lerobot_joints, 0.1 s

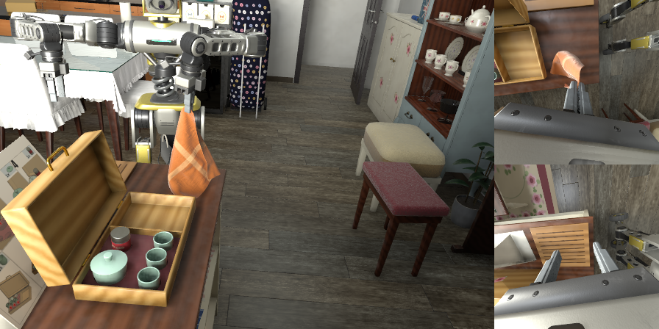R joints 114 82 -105 124 -86 91 -48, 354 -335 271, 10 0 -99, -99 0 -10, 61. L joints 99 29 -90 77 -76 96 113, 502 129 296, -10 -8 -99, -89 44 5, 2. Torso joints 475. Base. Camera 1645 204 726, -87 10 -48, 8 100 6
{"right_j1.pos": 113.9, "right_j2.pos": 81.8, "right_j3.pos": -104.8, "right_j4.pos": 124.5, "right_j5.pos": -86.2, "right_j6.pos": 91.0, "right_j7.pos": -47.6, "right_grip.pos": 55, "left_j1.pos": 99.1, "left_j2.pos": 28.6, "left_j3.pos": -90.3, "left_j4.pos": 76.7, "left_j5.pos": -75.7, "left_j6.pos": 95.7, "left_j7.pos": 112.9, "left_grip.pos": 2, "t1.pos": 475.1, "forward.pos": 0.0, "left.pos": 0.0, "turn_left.pos": 0.0}

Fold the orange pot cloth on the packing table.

{"right_j1.pos": 113.9, "right_j2.pos": 81.8, "right_j3.pos": -104.8, "right_j4.pos": 124.5, "right_j5.pos": -86.2, "right_j6.pos": 91.0, "right_j7.pos": -47.6, "right_grip.pos": 55, "left_j1.pos": 101.1, "left_j2.pos": 29.3, "left_j3.pos": -86.3, "left_j4.pos": 71.2, "left_j5.pos": -70.3, "left_j6.pos": 99.6, "left_j7.pos": 107.5, "left_grip.pos": 0, "t1.pos": 475.1, "forward.pos": 0.0, "left.pos": 0.0, "turn_left.pos": 0.0}
